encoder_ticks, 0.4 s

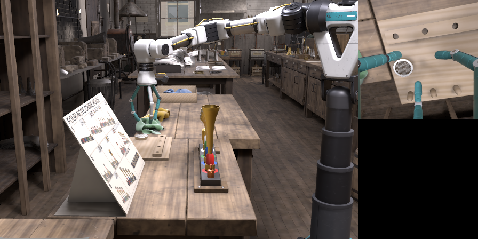R joints 59 77 -70 87 84 -80 7, 488 -616 112, 0 1 -100, 100 4 0, 69, tips 0 -41 200, 36 21 200, -35 20 200. Torso joints 484. Base. Camera 1578 600 471, -71 -67 -22, -69 73 -1
2725,2923,1252,3037,3001,1139,2131,69,0,-41,200,36,21,200,-35,20,200,484,0,0,2048

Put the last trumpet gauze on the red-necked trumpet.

2673,2895,1244,2896,3010,1211,2095,70,0,-41,200,36,21,200,-36,20,200,484,0,0,2048
